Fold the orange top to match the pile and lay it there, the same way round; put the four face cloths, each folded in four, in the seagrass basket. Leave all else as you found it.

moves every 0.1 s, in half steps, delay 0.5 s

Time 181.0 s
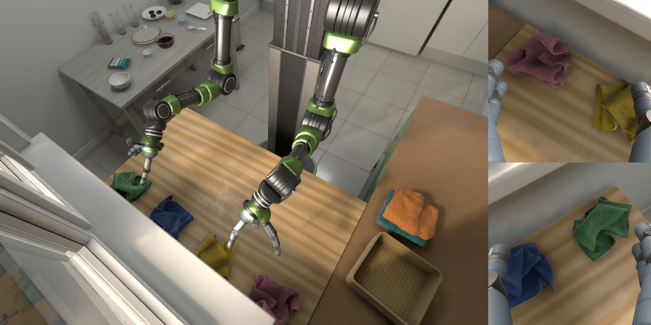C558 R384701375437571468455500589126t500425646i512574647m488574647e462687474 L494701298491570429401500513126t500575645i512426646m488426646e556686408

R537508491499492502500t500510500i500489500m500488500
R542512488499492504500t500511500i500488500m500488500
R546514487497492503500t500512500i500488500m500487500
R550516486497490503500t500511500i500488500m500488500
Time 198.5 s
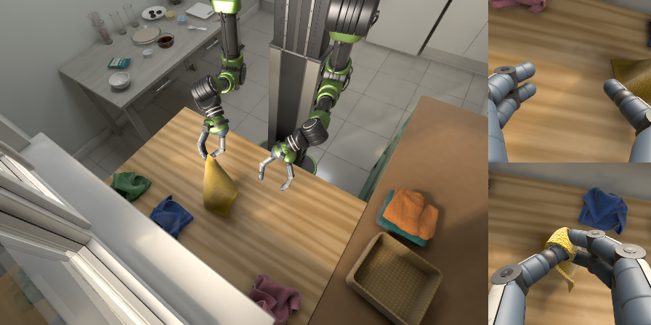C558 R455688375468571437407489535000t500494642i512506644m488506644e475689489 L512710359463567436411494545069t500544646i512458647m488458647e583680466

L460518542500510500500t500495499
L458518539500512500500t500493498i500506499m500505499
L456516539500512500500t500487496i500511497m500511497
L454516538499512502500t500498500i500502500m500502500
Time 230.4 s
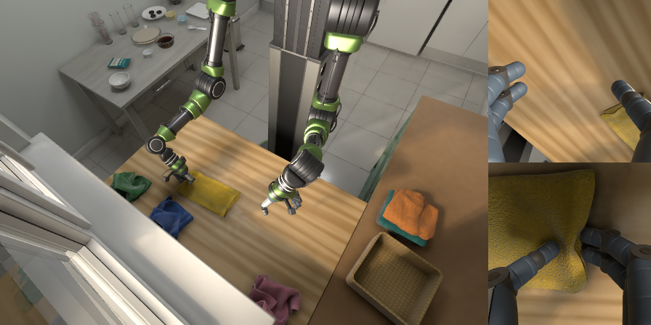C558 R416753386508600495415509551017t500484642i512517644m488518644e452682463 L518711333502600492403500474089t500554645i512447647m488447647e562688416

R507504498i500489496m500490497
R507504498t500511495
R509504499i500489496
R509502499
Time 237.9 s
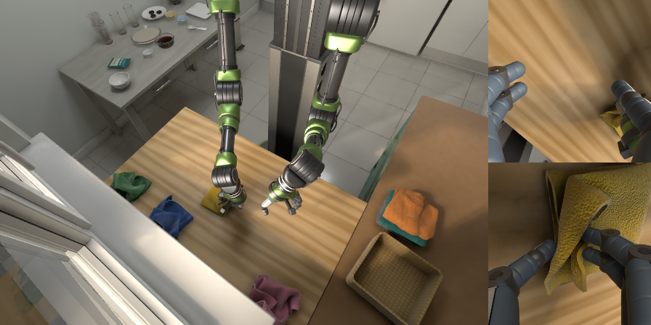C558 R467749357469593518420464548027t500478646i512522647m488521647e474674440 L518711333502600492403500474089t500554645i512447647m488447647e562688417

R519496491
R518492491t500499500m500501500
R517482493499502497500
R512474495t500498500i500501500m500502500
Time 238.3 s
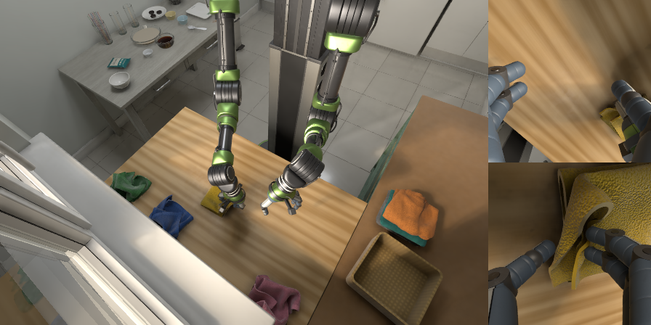C558 R469749355478596514417474550030t500476646i512524647m488523647e473675442 L518711333502600492403500474089t500554645i512447647m488447647e562688417

R509462497499504497500
R506452500497506497500t500498500i500503500m500503500
R506444500497508497500m500502500
R503438503495508496500t500497500i500503500m500503500
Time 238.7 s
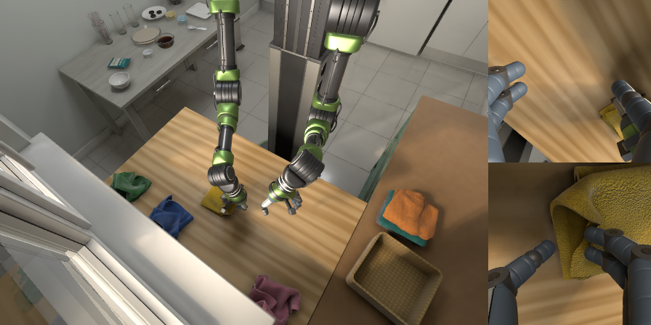C558 R472748354482598511416479550030t500476646i512524647m488523647e473675442 L518711333502600492403500474089t500554645i512447647m488447647e562688417

R493436508492512498500t500495500i500505500m500504500
R483434514489516501500t500497500i500503500m500503500
R468436521487520502500t500493500i500507500m500507500
R455438530484520503500t500497500i500503500m500503500
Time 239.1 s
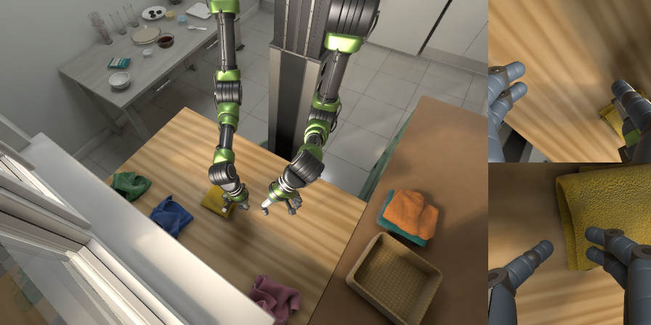C558 R474743352483598510417480552034t500474646i512525647m488525647e473675442 L518711333502600492403500474089t500554645i512447647m488447647e562688417

R442442536484520503500t500492500i500508500m500508500
R437444541484520503500t500497500i500503500m500503500
R435450540485520502500t500491500i500509500m500509500
R436458538487520502500t500497500i500503500m500503500
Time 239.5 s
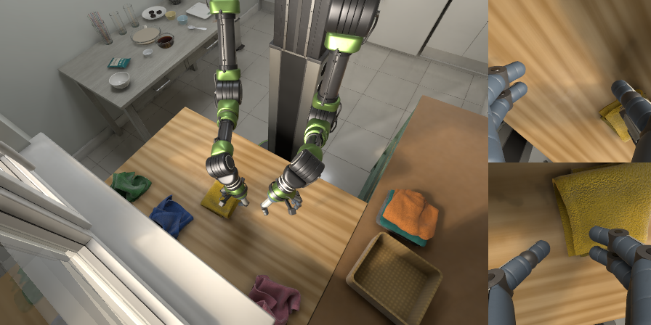C558 R474733353485599507420484558042t500470646i512529647m488529647e473677446 L518711333502600492403500474089t500554645i512447647m488447647e562688417

R440466531489522503500t500491500i500509500m500509500
R445472527491524503500t500497500i500504500m500504500
R450476524493526502500t500492500i500509500m500509500
R453476523496526501500t500496499i500504499m500504499
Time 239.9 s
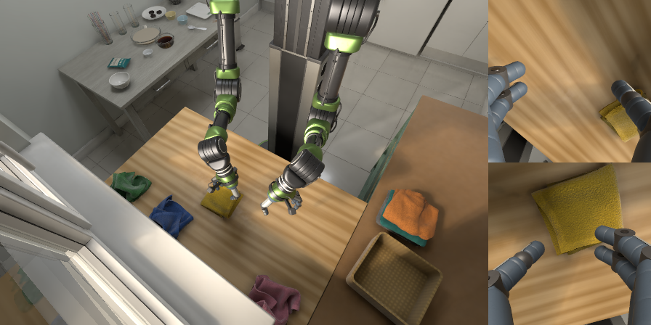C558 R465723358484599500428488568054t500464646i512535647m488535647e472682454 L518711333502600492403500474089t500554645i512447647m488447647e562688417

R454478521496526499500t500492499i500508499m500508499
R454480519496528499500t500496500i500504500m500504500
R454482519496528499500t500493500i500508500m500508500
R456484520496528499500t500497500i500503500m500503500
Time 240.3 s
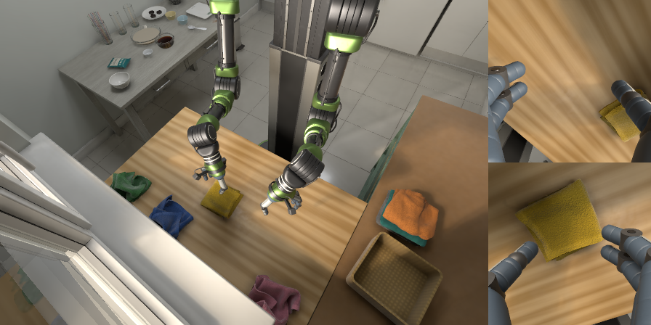C558 R455717363483598495437493577068t500457646i512542647m488542647e470684461 L518711333502600492403500474089t500554645i512447647m488447647e562688416

R457484518496526499500t500493500i500507500m500507500
R459486518496526499500t500496500i500504500m500504500
R459488517498526499500t500493500i500507500m500507500
R462490515498526499500t500496500i500504500m500504500
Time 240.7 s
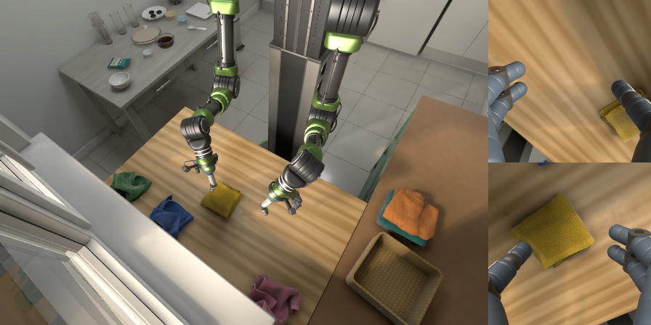C558 R447713366482598495450495586082t500450645i512549647m488549646e469685464 L518711333502600492403500474089t500554645i512447647m488447647e562688416

R467492513498524499500t500494500i500506500m500506500
R471494512496520499500
R478498510498516499500t500496500i500504500m500504500
R482498509498512499500
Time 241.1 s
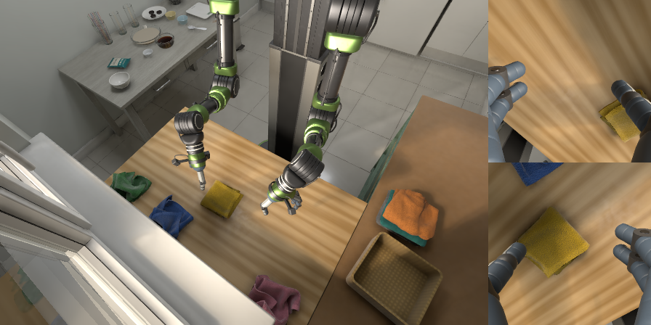C558 R440711369483598496464498593094t500444646i512555647m488555647e468685465 L518711333502600492403500474089t500554645i512447647m488447647e562688416

hold
hold
hold
hold
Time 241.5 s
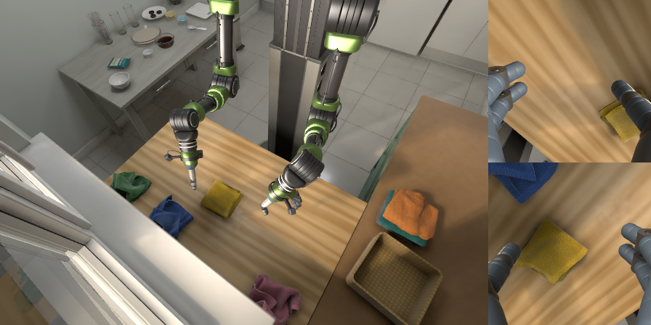C558 R434710371483598497477499597106t500438646i512561647m488561647e467685466 L518711333502600492403500474089t500554645i512447647m488447647e562688416

R494500505500502500500t500491500i500509500m500509500 L494500505500502500500t500491500i500508500m500508500
R489500509500504500500t500490500i500511500m500511500 L487502508500504500500t500488500i500512500m500512500
R483500514501506498500t500492500m500508500 L480502510501506498500t500488500i500512500m500512500
R478498518499508497500t500496500m500504500 L475504513501508498500t500488500i500512500m500512500
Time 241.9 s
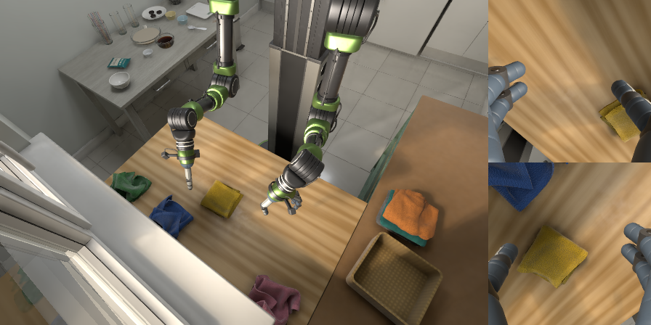C558 R432709372483598497482500598110t500435646i512563647m488563647e467686467 L518711333502600492403500474089t500554645i512447647m488447647e562688416

R473498521499508496500m500501500 L471504514501508498500t500488500i500512500m500512500
R469500526499510496500 L467506517501510498500t500498500i500502500m500502500
R464500527499512496500 L462508520499510497500t500491498i500507499m500507499
R461500530499512496500 L458510520499512497500t500496500i500505500m500505500
R459498529499512496500 L453510523499514497500t500491498i500507499m500507499
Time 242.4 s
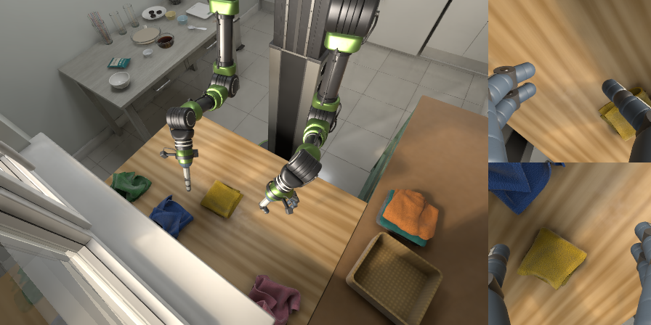C558 R430710373483599498485500599126t500426646i512574647m488573647e466686467 L515711334502600492403501477067t500542645i512458647m488458647e562688416

R459500531499512496500 L450512524501516498500t500499501i500502501m500502501
R459500531499514496500 L448512526501516496500t500494499i500505499m500505499
R459500531499514496500 L445514527501516496500t500502501i500500501m500500501
R459500531502514494500 L443514528501516496500
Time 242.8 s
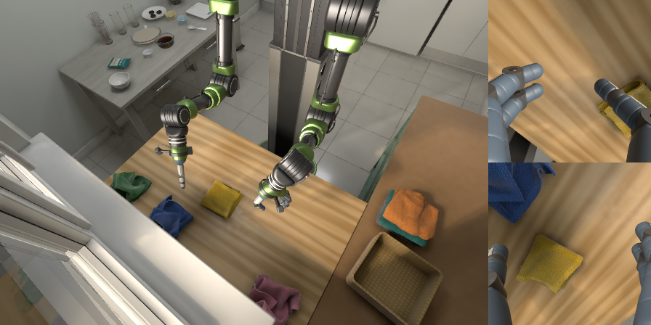C558 R425710377486599498490501600126t500424646i512574647m488574647e465686468 L510712336503600492402502482050t500533645i512466646m488466646e561688416

R459500531502512494500 L445516529501516498500t500504501
R461500532500512494500 L445518529501516498500i500499500m500499500
R461500532499512496500 L447518527501518498500
R461500532499514496500 L447518527501518498500
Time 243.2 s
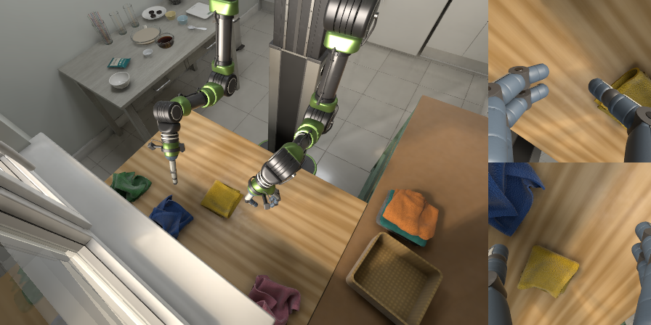C558 R418710382488599498498501600126t500424646i512574647m488574647e464686470 L501715340505600492401504491039t500527645i512472646m488472646e559688416

R459500529499514496500 L447518527501518496500
R459500529499514496500 L447520527501516496500
R459500529499514496500 L447520527501516496500
R459500529501512496500 L447520529501516498500
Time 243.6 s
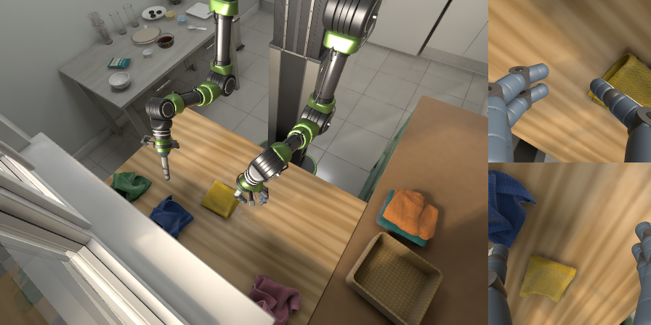C558 R411710387492600499505501600126t500424646i512574647m488574647e462686471 L492718345506599492400506500043t500531645i512470647m488470647e557688415

R459498531501512496500 L447520529501518498500
R461498530499512496500 L449520530501518498500
R464498528499512496500 L449520528501518496500
R469500524499510496500 L447520529499516496500
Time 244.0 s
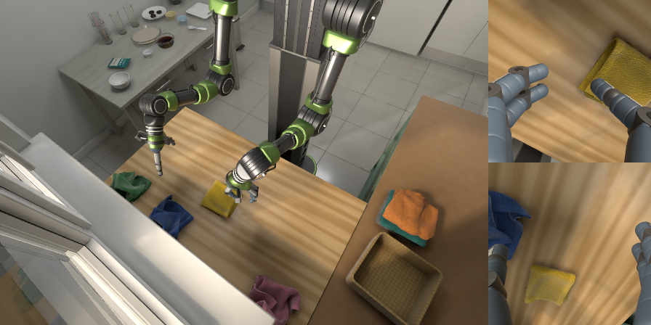C558 R404710392495600500513501599126t500424646i512574647m488574647e461686472 L483721349508599492401509510044t500531646i512470647m488470647e553687413

R475500519501510496500 L444522531500516494500
R480500517 L442522532500516494500
R483498514501506498500 L439522533502516494500
R491498510 L439522535502516494500
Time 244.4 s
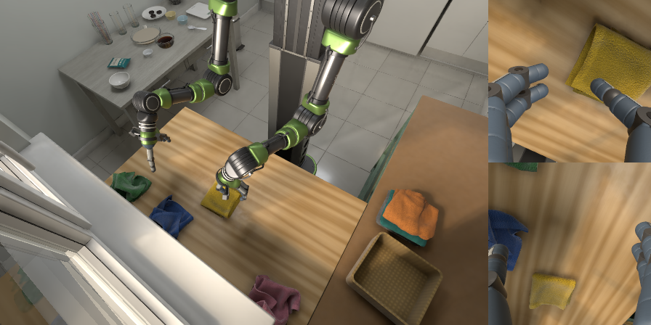C558 R397710396497600500520501598126t500424646i512574647m488574647e458686472 L474725354509599491403510520044t500531646i512470647m488470647e550686412

L440524538502516494500
L442524536502516494500
L445526535502516494500
L451528531500516494500
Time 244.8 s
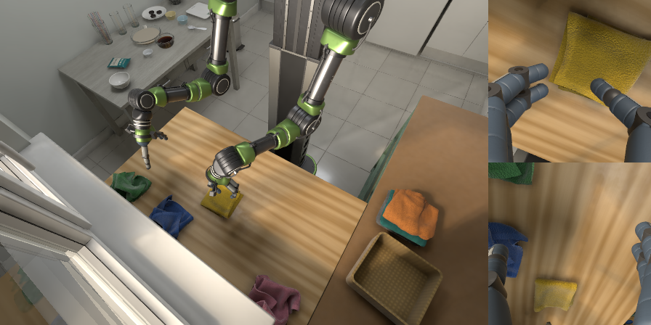C558 R393711400500600500525500597126t500424646i512574647m488574647e456685472 L465728358512599490405514529044t500531646i512470647m488470647e544685411

L456530528500516494500
L466532523500516494500
L474532517502516494500
L484534512502512494500
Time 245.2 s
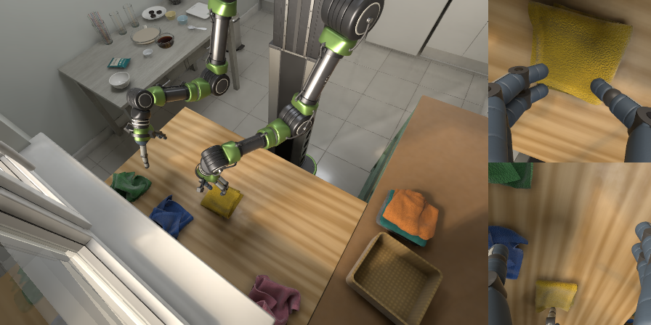C558 R392711400500600500526500596126t500424646i512574647m488574647e456685472 L454733364515598490409517538044t500531646i512470647m488470647e537682409

L491536508501508496500
L496538505
L499538504
L501536503
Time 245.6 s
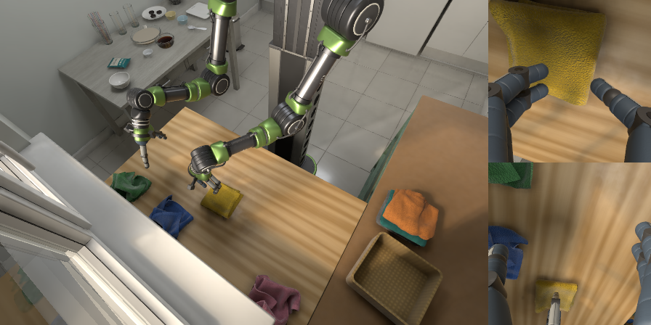C558 R392711400500600500526500596126t500424646i512574647m488574647e456685472 L447738369518598489414521546044t500531646i512470647m488470647e529679408

L501532503
L501528503
L501524503
L502516501
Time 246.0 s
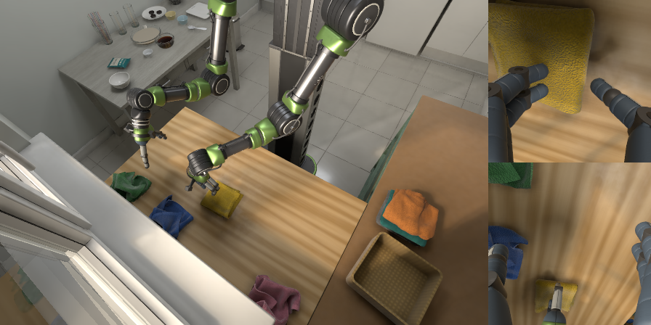C558 R392711400500600500526500596126t500424646i512574647m488574647e456685472 L445744370520597488417523550044t500531646i512470647m488470647e526677407

hold
hold
hold
hold
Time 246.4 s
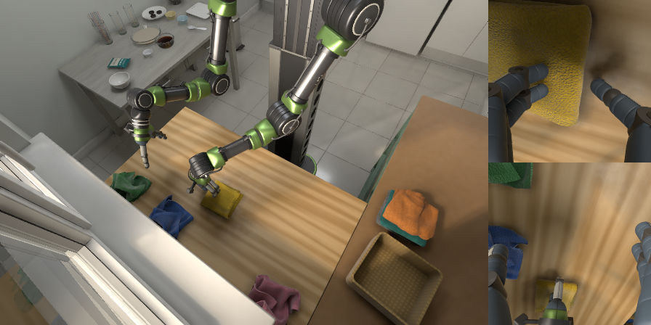C558 R392711400500600500526500596126t500424646i512574647m488574647e456685472 L445750370520597488417523550044t500531646i512470647m488470647e525677407

hold
R503498499
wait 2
L504502499498500499500t500498500i500502500m500502500
L505502497499502497500t500493499i500506499m500506499
L507502498497502497500t500486496i500511497m500511497
L508502496t500484495i500513497m500513497
L507502498499500497500t500482494i500516496m500515496
L508502496499500497500t500484494i500515496m500515496
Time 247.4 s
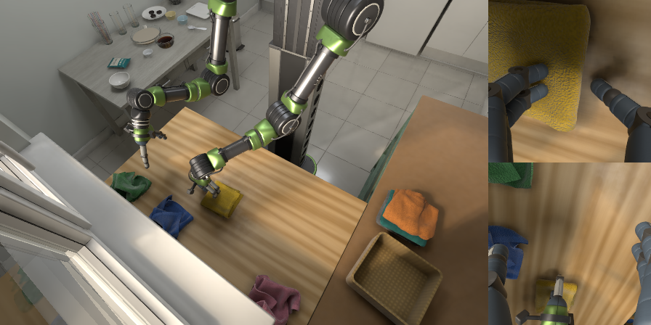C558 R392711400500600500526500596126t500424646i512574647m488574647e456685472 L445751370520597488417523550044t500531646i512470647m488470647e524676407

L509500499499500497500t500487496i500513497m500513497
L509500499497500497500i500511497m500512497
L507502498497500497500t500489496i500511497m500511497
L507502498497500495500t500488495i500511497m500511497
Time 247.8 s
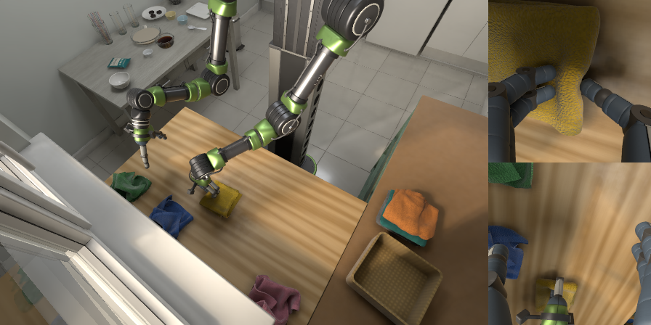C558 R392711400500600500526500596126t500424646i512574647m488574647e456685472 L445752370521597487417525551020t500517642i512480644m488480644e524676407

L508502496497500495500t500487495i500511497m500511497
L509502497497500495500
L509504497494500492500i500511496m500512496
L509502499493500487500t500486494
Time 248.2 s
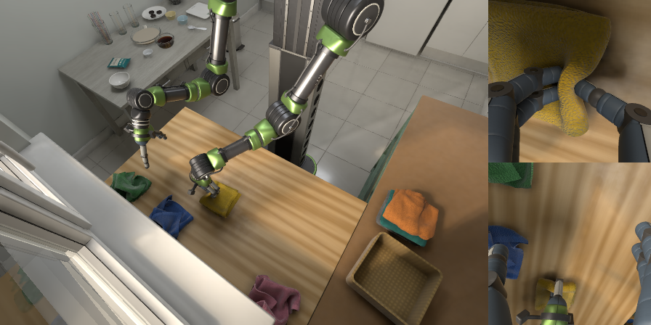C558 R392711400500600500526500596126t500424646i512574647m488574647e456685472 L446752369523596486418527550009t500512641i512486644m488486644e524676407

L509504499489500482500i500512496
L509504499488500477500m500512496
L507504498483500474500t500486494
L506504500482500471500
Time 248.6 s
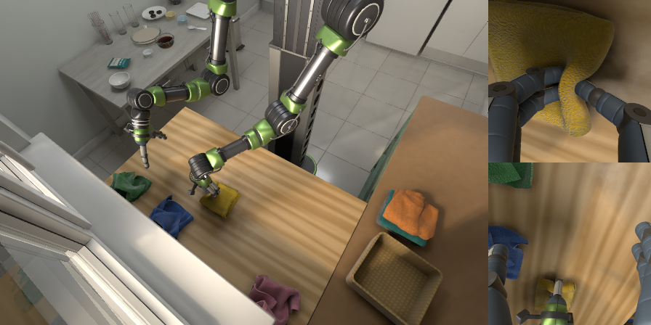C558 R392711400500600500526500596126t500424646i512574647m488574647e456685472 L447752368525595484419530550008t500512642i512487644m488487644e523676407

L506502500486500477500t500486494m500513495
Li500513495
Lm500514495
hold
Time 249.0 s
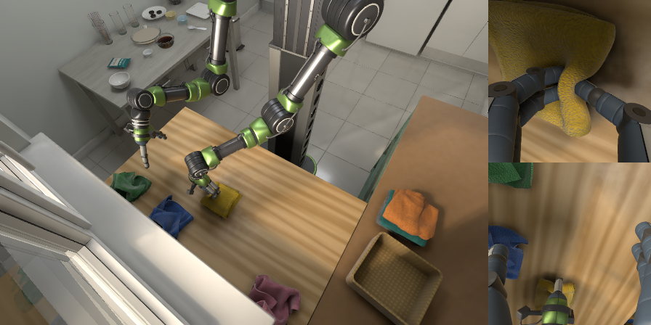C558 R392711400500600500526500596126t500424646i512574647m488574647e456685472 L448752368535591479422541548008t500512642i512487645m488486645e520674407

hold
Lt500486494
hold
hold
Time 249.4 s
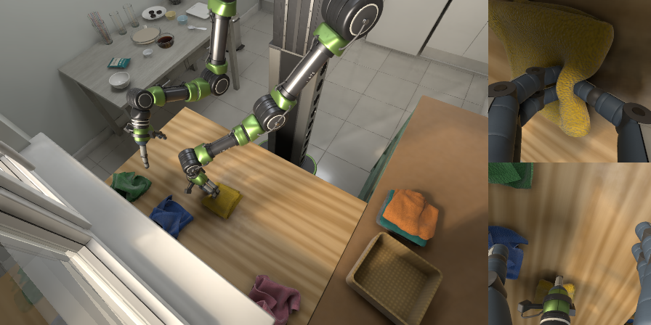C558 R391711400500600500526500596126t500424646i512574647m488574647e456685472 L448752368545585472428553544007t500511642i512487645m488486645e513669406

L504492499499500502500
R504498499 L507480498501500503500
R504496499 L509468497503498505500
R505496497499500497500 L510458495503498505500
L513450493503498505500
R505496497 L515444492505498506500
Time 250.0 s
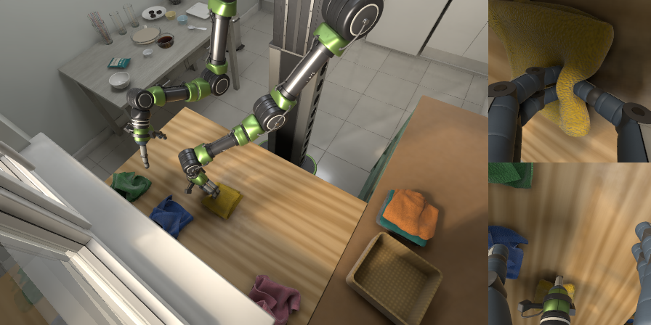C558 R392711400500600500526500596126t500424646i512574647m488574647e456685472 L448752368545585472428553544007t500511642i512486645m488486645e512669406

R503496497499500497500 L518438489504498508500
L523436488504498508500
R503496497499500496500 L526432485503496509500
R506496495499500496500 L531430482503494511500
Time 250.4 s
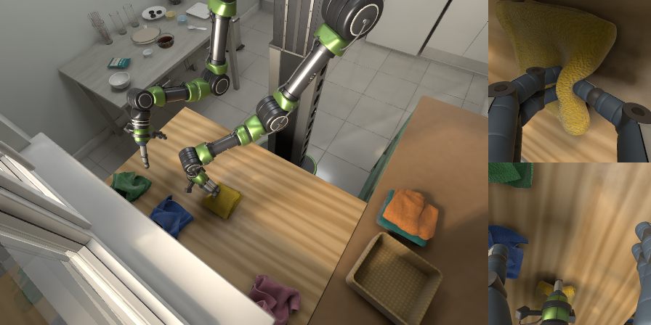C558 R392711400500600500526500596126t500424646i512574647m488574647e456685472 L449748367544586473426551544007t500511642i512487645m488486645e516671407

R506496495499500496500 L538428478502490513500i500513495
R506496495499500496500 L546428475500486513500t500485493m500514494
R506496495499500496500 L555430471498482512500i500513495
R506496495497500495500 L561430467498480514500
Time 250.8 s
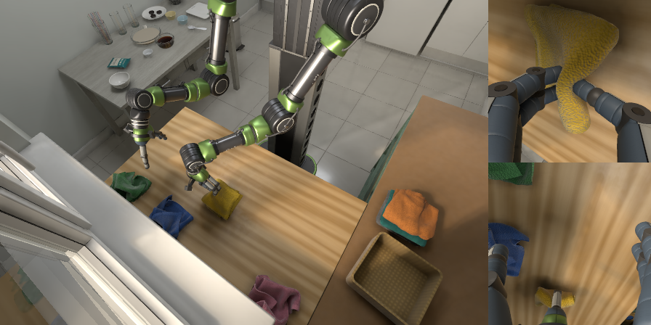C558 R392710399502600499526500596126t500424646i512574647m488574647e455685472 L451739366540588476424547545007t500511642i512487645m488486645e521675407

R506496495497498495500 L568436465498480514500
R506494495 L570440463498480514500
R506494495499498496500 L573446462498480514500
R504496493499500496500 L573452462498480512500
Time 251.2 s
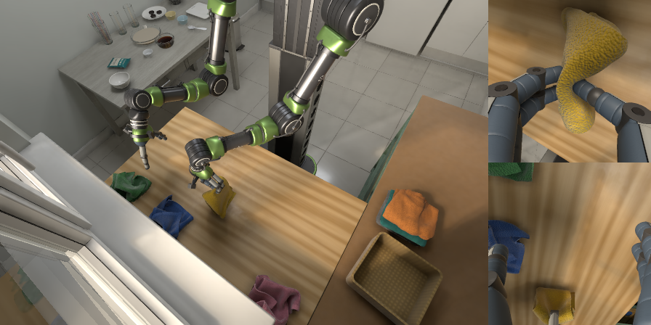C558 R393710399505600499526500596126t500424646i512574647m488574647e454684471 L457727362535591479419541542007t500511642i512487645m488486645e528678408

R504496495499500496500 L572460464499480510500
R504496495497500495500 L572468464500480508500
R506496495497500495500 L572474464498480506500
R506496495497500495500 L574476465499480504500
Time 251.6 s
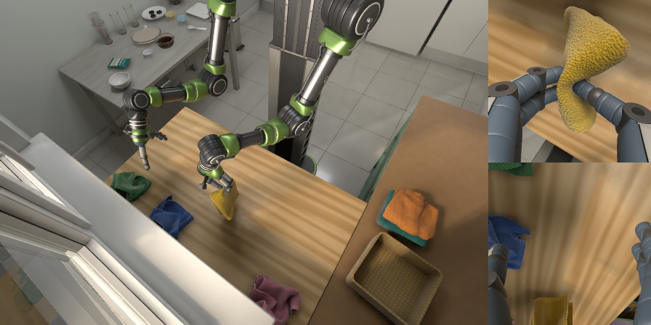C558 R393709398508600498526500597126t500424646i512574647m488574647e453684471 L467716356529594481411534532007t500512642i512488645m488487645e536681408

R506496495499500496500 L575476463499480502500
R504494495499500496500 L577478463499480502500
R504496495499500496500 L577478461499480502500
R504496495499500496500 L579480462499480502500
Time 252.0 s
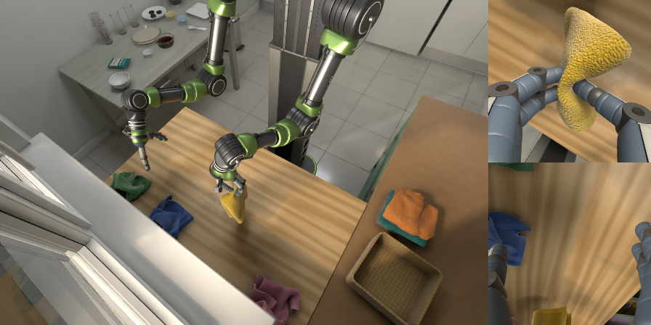C558 R394709396510599497525500597126t500424646i512574647m488574647e452684470 L478709350525596484406528521007t500512642i512488645m488487645e542684408

R504496495498500493500 L581480463499480502500
R504494495 L581480463499480502500
R504494495497498495500 L583482463500480500500
R505496497499498496500 L583482461500480500500
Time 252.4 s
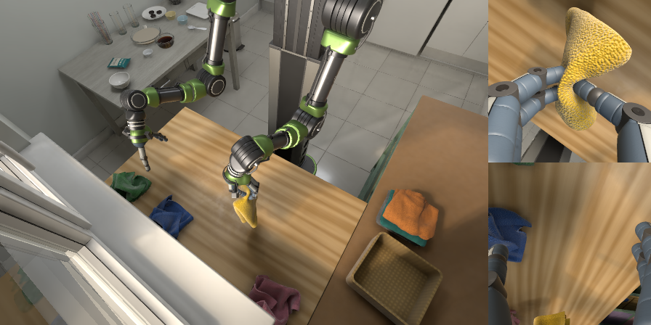C558 R394709395513599497525500597126t500424646i512574647m488574647e452683469 L490706344524596486404526510007t500512642i512488645m488487645e547685407

R505496497499500496500 L585484462500480500500
R505496497499500496500 L581486463499482502500
R503496497 L558490474499486502500
R503498499499500497500 L531494487
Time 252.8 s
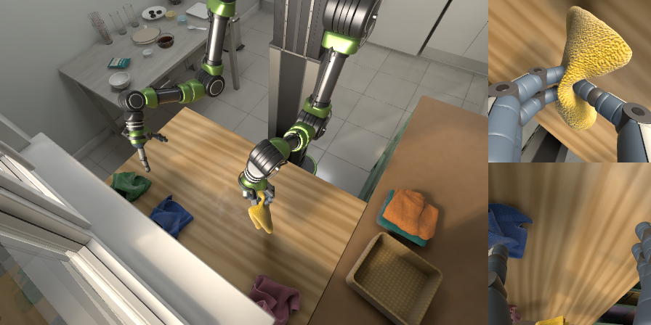C558 R395708394517599496525500597126t500424646i512574647m488574647e450683468 L503703337524596489403524499007t500512642i512489645m488487645e551685406

hold
hold
hold
hold
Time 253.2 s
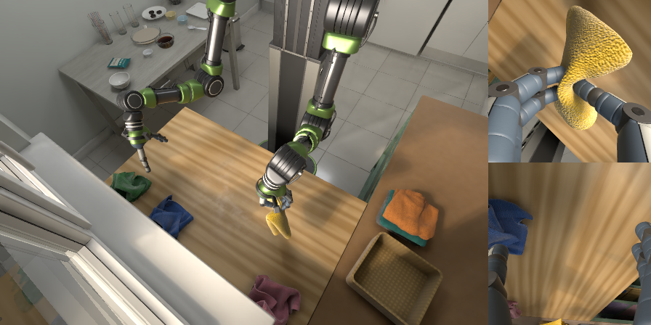C558 R395708393519598495525500597126t500424646i512574647m488574647e450682468 L517700331525597492404524489007t500512642i512489645m488487645e554685404

hold
R501498503
hold
hold
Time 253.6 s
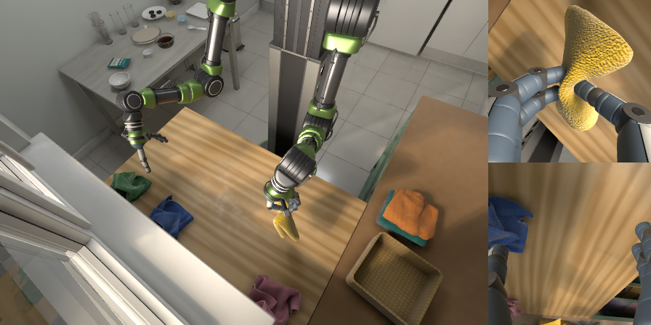C558 R395707393520598495525500597126t500424646i512574647m488574647e449682467 L521699329524597493404523485007t500512642i512489645m488487645e555685403

hold
L528494490498492499500m500514495
R503498499499500497500 L556492476499486502500
R503496497499500496500 L580490466499482502500
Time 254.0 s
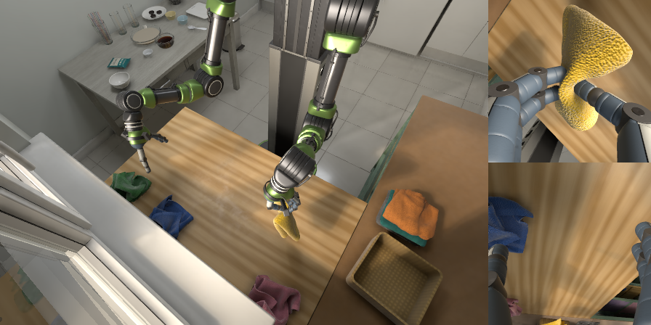C558 R395707393520598495525500597126t500424646i512574647m488574647e449682467 L521699329524597493404523485007t500512642i512489645m488487645e555685403

R504496495500500494500 L587490462499480502500i500512495
R504496495499498496500 L587492464499480502500
R504496495497498495500 L587492464499480502500t500484493
R503494497497500495500 L584492466499480502500
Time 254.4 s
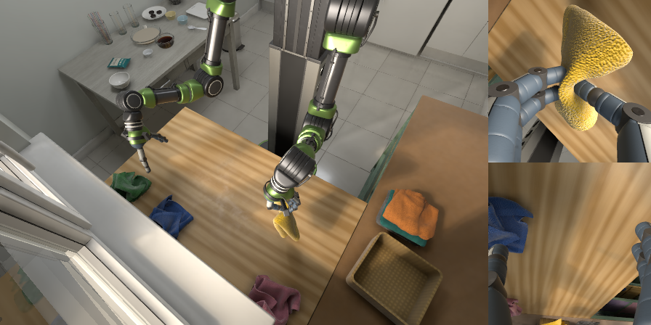C558 R395707393520598495525500597126t500424646i512574647m488574647e449682467 L522699328525597493404523485007t500512642i512489645m488487645e555685403

R503494497497500495500 L586494466499480502500
R503496497499500496500 L585496468499480502500m500515494
R506496495499500496500 L585498468501482503500
R506496495499500496500 L585498470502482501500
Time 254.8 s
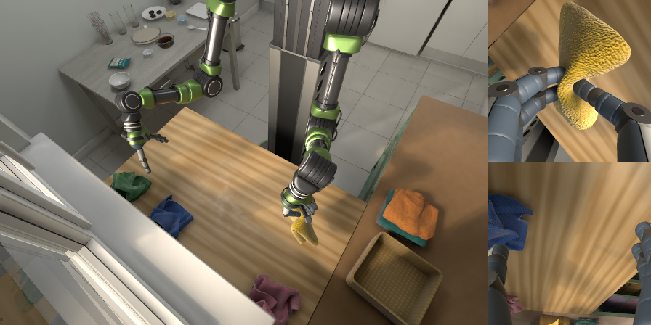C558 R396707392523597495525499597126t500424646i512574647m488574647e448682467 L535698322524597495406522474006t500512642i512489645m488487645e559685401

R506496495497500495500 L583498469502484501500
R503496497497498495500 L585498470502484501500
R503496497498500493500 L585498468502484501500
R501496496 L585498470502484501500
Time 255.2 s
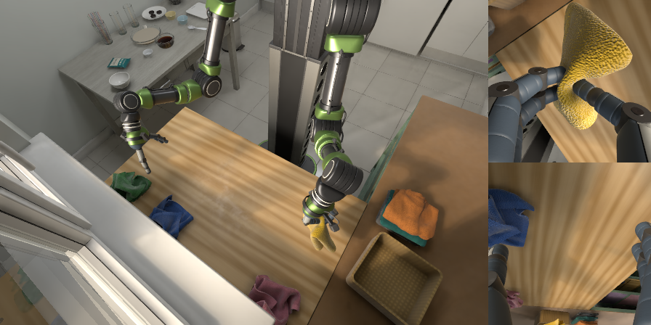C558 R396707391526596494524500597126t500424646i512574647m488574647e447681466 L549697316523597498409521464006t500511643i512489645m488487646e563684397

R503496497499500496500 L585500470502484501500
R503496497499498496500 L585498470501484503500
R503496497497498495500 L585498470501484503500
R503496497497500495500 L585498470501484503500
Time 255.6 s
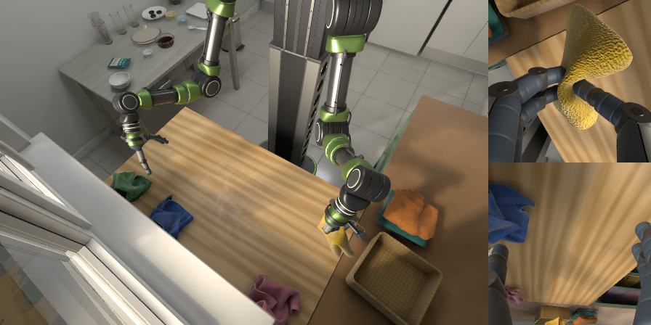C558 R397706390528596493524500597126t500424646i512574647m488574647e447681466 L563697311522598501413520456006t500511643i512489645m488487646e567682393

R503496497497500495500 L585500470504484501500
R503496497499500496500 L585500470504482501500
R503496497500500494500 L585498470502482501500
R503498497499500496500 L584498472502484501500
